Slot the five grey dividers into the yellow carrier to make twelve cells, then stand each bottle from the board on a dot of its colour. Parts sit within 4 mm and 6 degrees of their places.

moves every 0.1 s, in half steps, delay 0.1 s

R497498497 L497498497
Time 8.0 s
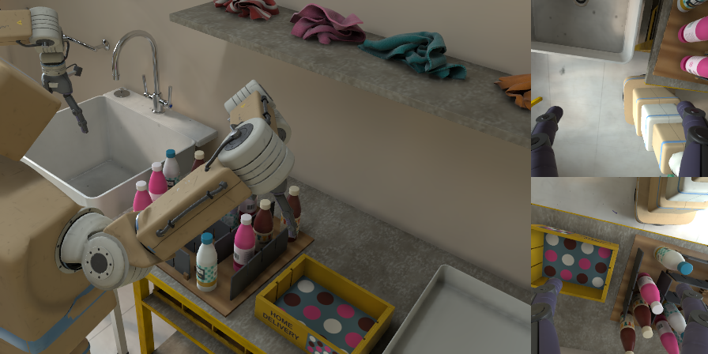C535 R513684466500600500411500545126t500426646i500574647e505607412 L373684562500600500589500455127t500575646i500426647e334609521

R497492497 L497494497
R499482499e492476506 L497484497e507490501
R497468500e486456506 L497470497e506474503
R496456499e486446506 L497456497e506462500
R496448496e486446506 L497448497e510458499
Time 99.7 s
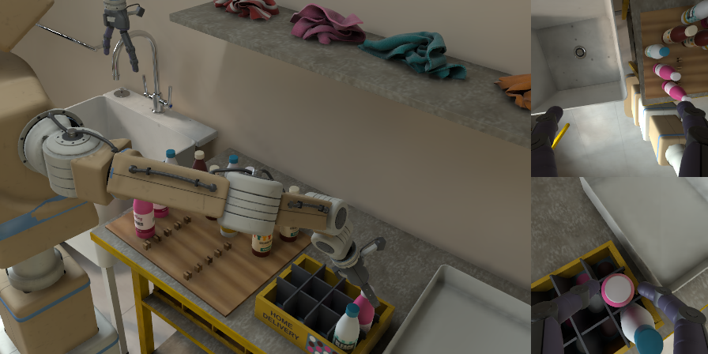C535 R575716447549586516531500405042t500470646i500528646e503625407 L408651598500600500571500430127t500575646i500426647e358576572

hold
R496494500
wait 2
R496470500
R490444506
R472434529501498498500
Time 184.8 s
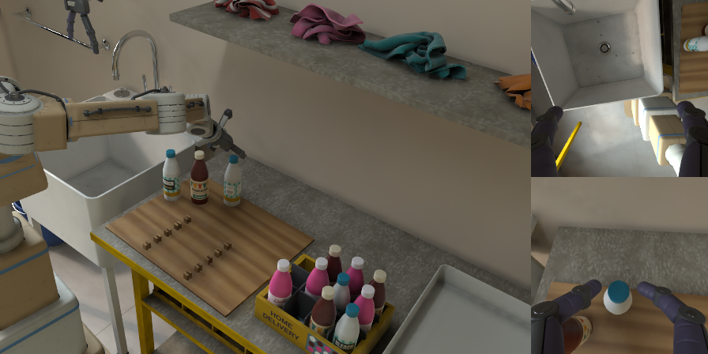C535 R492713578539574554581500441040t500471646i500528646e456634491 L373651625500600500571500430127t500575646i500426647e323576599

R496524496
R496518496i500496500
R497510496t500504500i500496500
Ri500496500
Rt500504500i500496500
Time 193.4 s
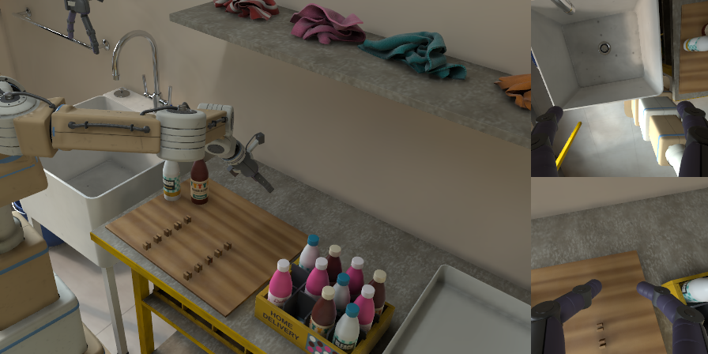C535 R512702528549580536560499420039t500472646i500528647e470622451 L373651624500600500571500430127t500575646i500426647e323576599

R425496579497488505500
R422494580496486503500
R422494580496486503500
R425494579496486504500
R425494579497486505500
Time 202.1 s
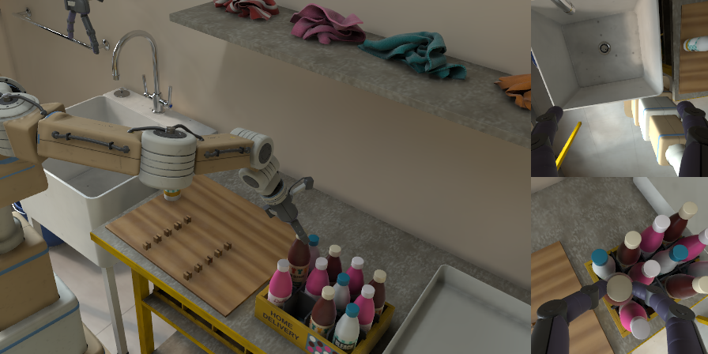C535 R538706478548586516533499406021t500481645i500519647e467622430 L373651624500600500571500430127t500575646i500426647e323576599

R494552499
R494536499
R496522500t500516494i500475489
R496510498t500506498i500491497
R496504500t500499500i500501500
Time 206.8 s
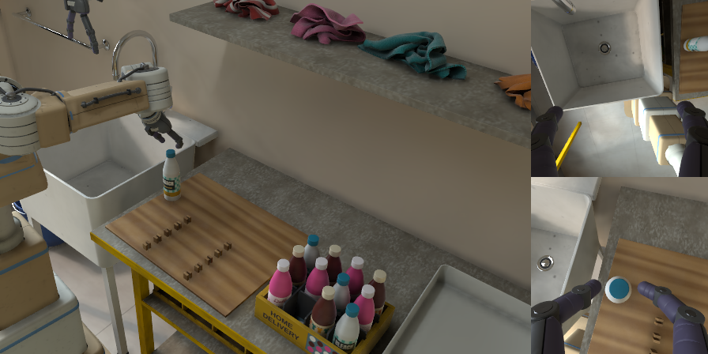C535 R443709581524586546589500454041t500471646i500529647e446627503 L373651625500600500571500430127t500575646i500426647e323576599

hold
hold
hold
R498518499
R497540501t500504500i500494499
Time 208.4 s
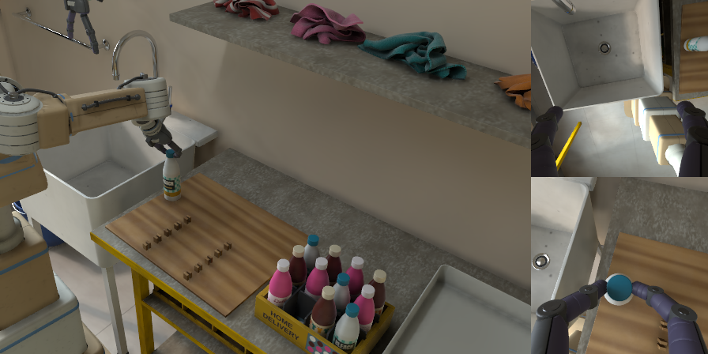C535 R443718581524586546589500454023t500480646i500519646e445633503 L373651625500600500571500430127t500575646i500426647e323576599

Rt500521491i500470486
R499492497
R499484497
R500472496
R503452490
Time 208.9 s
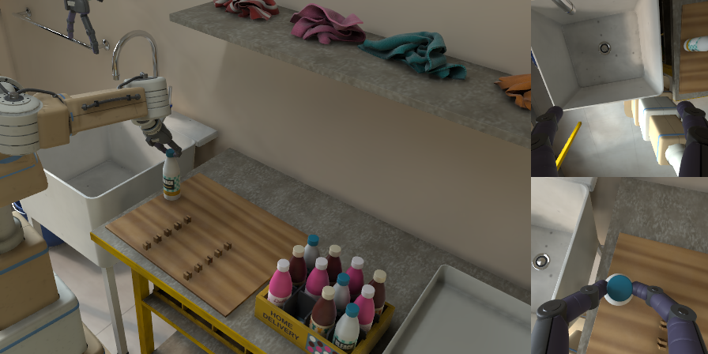C535 R443717582524586546589500454022t500481645i500519646e445632503 L373651625500600500571500430127t500575646i500426647e323576599

R508432484500502500500
R520424470499506502500
R530422457499510502500
R541436440500514500500
R553446426500518500500
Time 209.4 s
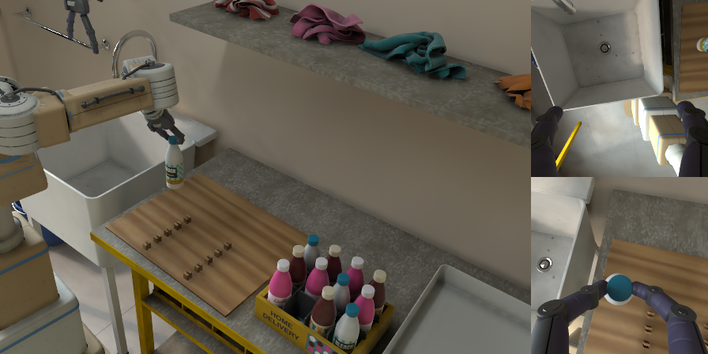C535 R448699575526586545586501450022t500481645i500519646e453619495 L373651625500600500571500430127t500575646i500426647e323576599

R559458418500520500500
R563466415498520499500
R563470415497520501500
R564470412497522501500
R562472412500522500500
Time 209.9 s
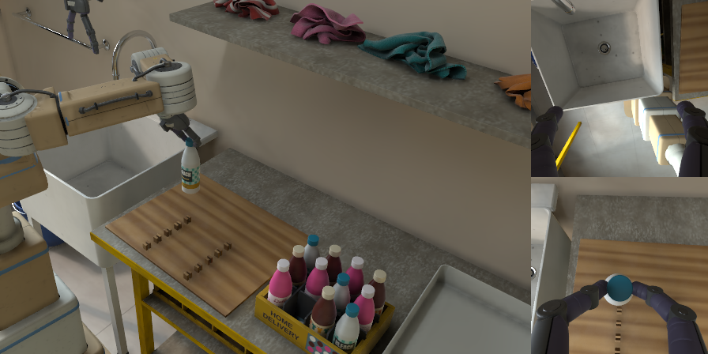C535 R465690552533586539576501435022t500481645i500519646e464613477 L373651625500600500571500430127t500575646i500426647e323576599

R561472414500520500500e522482430
R564470413498520499500e514470431
R563470415498522499500e509470433
R560470416500522500500e506482429
R559470418500520500500e504490430
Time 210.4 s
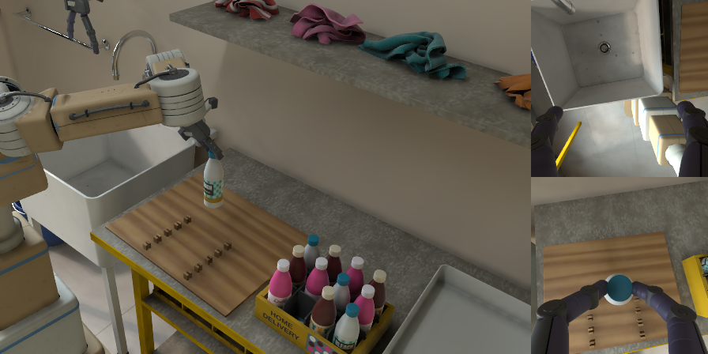C535 R482684531540586533563501422022t500481645i500519646e468608460 L373651624500600500571500430127t500575646i500426647e323576599

R560470416497520501500e498484436
R561468414498520499500e495484435
R560470416498520499500e493492438
R559470418500522500500
R562468417500522500500
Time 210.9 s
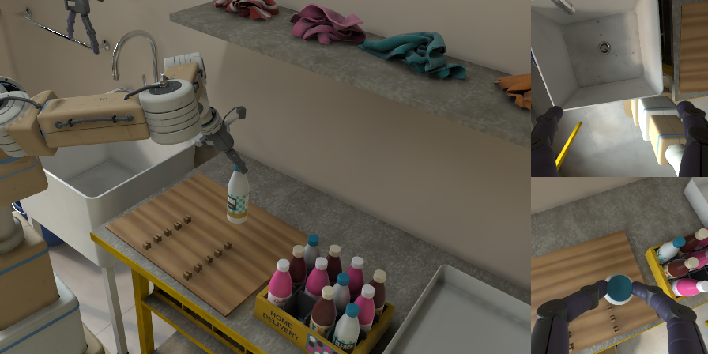C535 R499677508545586524547501412022t500481645i500519646e467605439 L373651624500600500571500430127t500575646i500426647e323576599

R560470416498520499500e489500454
R560470416498520499500e488492462
R560470416499522497500e489498468
R562472417499522497500e491502473
R561478419498520499500
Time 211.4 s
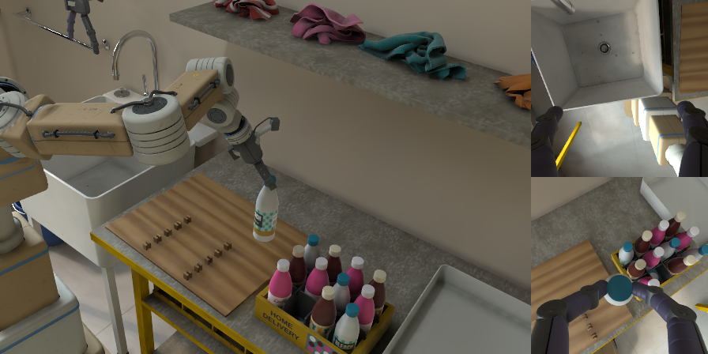C535 R517670484548586515528501404022t500481645i500519646e464606425 L373651624500600500571500430127t500575646i500426647e323576599

R562482417498520499500
R559486418499520497500
R552488428501518498500
R542492438499516497500
R528492458499512497500
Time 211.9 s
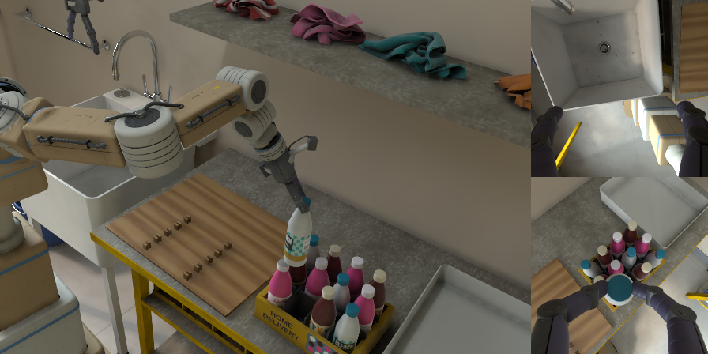C535 R535667461550587506510501401022t500481645i500519646e462607420 L373651624500600500571500430127t500575646i500426647e323576599

R517492475498508499500
R504494491
hold
R496494500
hold
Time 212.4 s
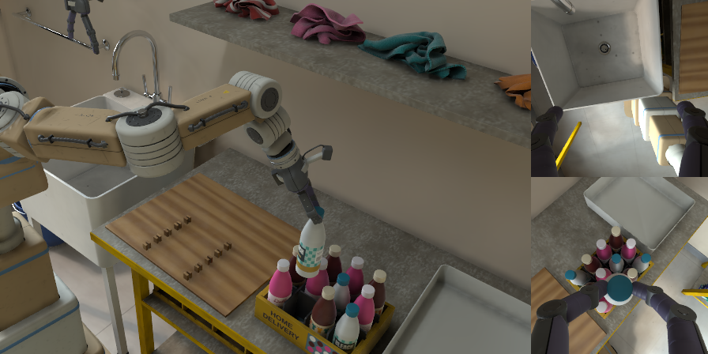C535 R540667455550586502504500400022t500481645i500519646e463607421 L373651624500600500571500430127t500575646i500426647e323576599

R496496500501500498500
R495506502
R495520502
R495542502
R495562502
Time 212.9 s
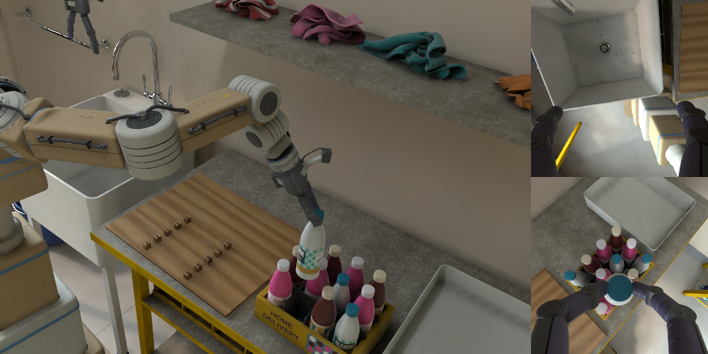C535 R540669455551586502504500400022t500481645i500519646e463609420 L373651624500600500571500430127t500575646i500426647e323576599

R496576500
R496580500
R496574500
R494564499
R493556501
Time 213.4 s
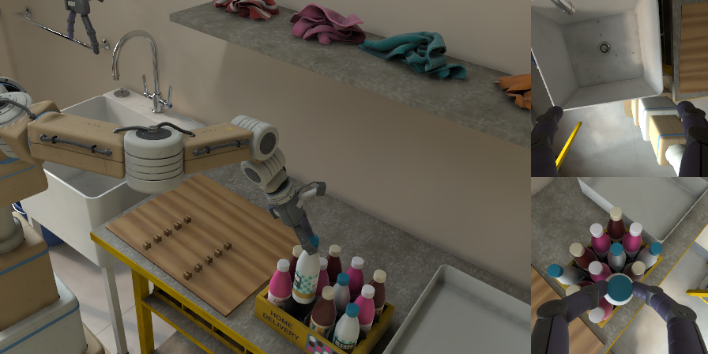C535 R540693455551586502504500400022t500481645i500519646e464617420 L373651624500600500571500430127t500575646i500426647e323576599

R495548502
R496552500
R496558500
R496558500
R496550500
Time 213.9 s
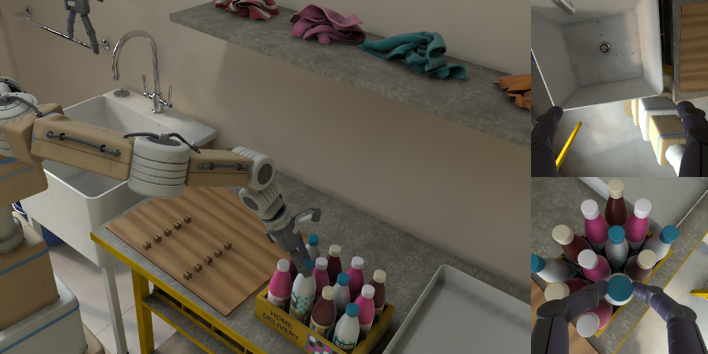C535 R540708455551586502504500400022t500481645i500519646e465621423 L373651624500600500571500430127t500575646i500426647e323576599

R494536499
R496522500t500516494i500477490
R496510498t500505498i500492497
R496502500t500499500i500501500
Rt500497500i500503500
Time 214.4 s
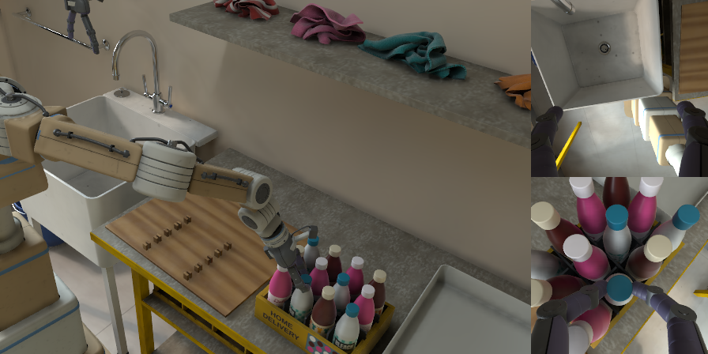C535 R540718455551586502504500400022t500480645i500519646e466626426 L373651624500600500571500430127t500575646i500426647e323576599

R496498498t500495500i500505500
Rt500493500i500507500
Rt500492500
Rt500496500
Rt500499500
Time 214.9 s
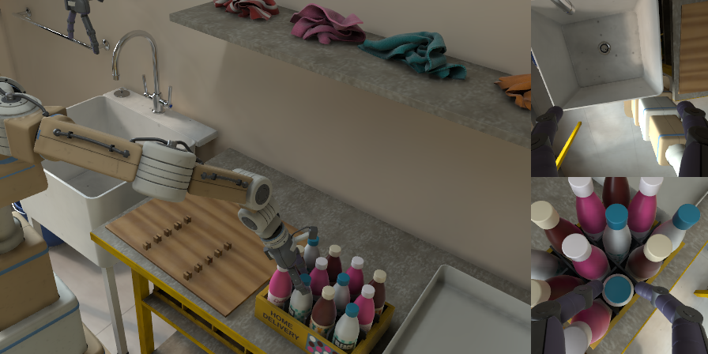C535 R540718455551586502504500400038t500472646i500526646e466626427 L373651624500600500571500430127t500575646i500426647e323576599

R495494502
R492494503
hold
hold
R497492501
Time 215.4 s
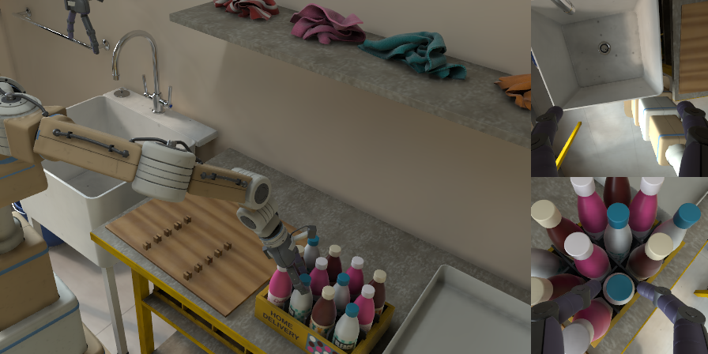C535 R539718456551586502504500400040t500471646i500528646e466626426 L373651624500600500571500430127t500575646i500426647e323576599

R497468501
R493442501
R476420504
R459408506t500493500i500507500
R442410509t500486500i500515500
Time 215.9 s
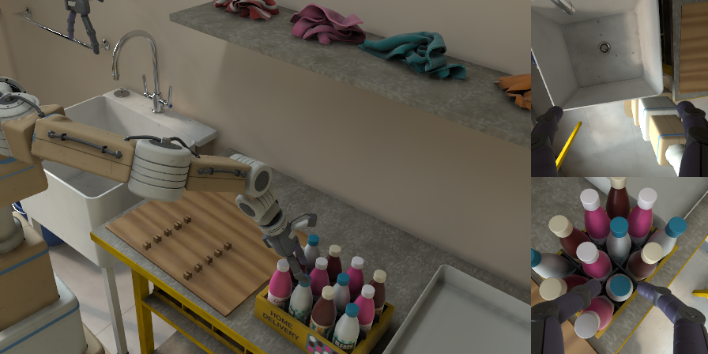C535 R538708456551586503504501400040t500471646i500528646e464622421 L373651624500600500571500430127t500575646i500426647e323576599

R432422511
R441438511
R455454509i500504500
R473474504
R490490502
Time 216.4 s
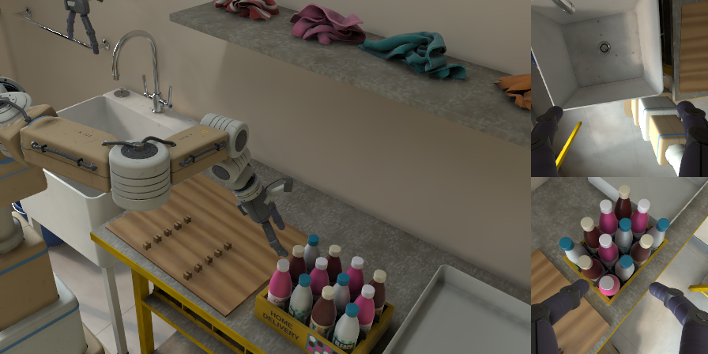C535 R523689459552586503505501400068t500457646i500542646e460618412 L373651624500600500571500430127t500575646i500426647e323576599

hold
hold
hold
hold
hold
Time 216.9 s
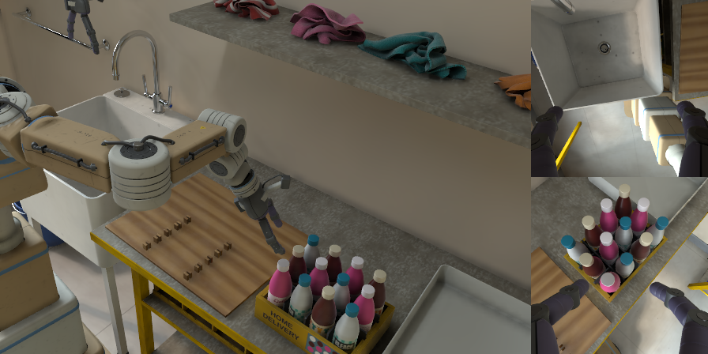C535 R522688459551586503504500400069t500457646i500543646e460618412 L373651624500600500571500430127t500575646i500426647e323576599

hold
hold
hold
hold
hold
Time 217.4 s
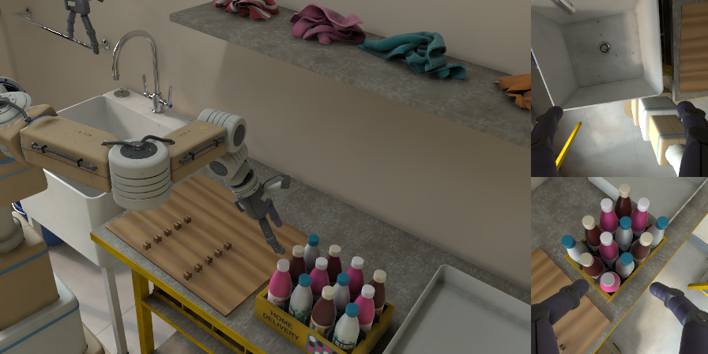C535 R522688459551586503504500400069t500457646i500543646e460618412 L373651624500600500571500430127t500575646i500426647e323576599

hold
hold
R496496500
done
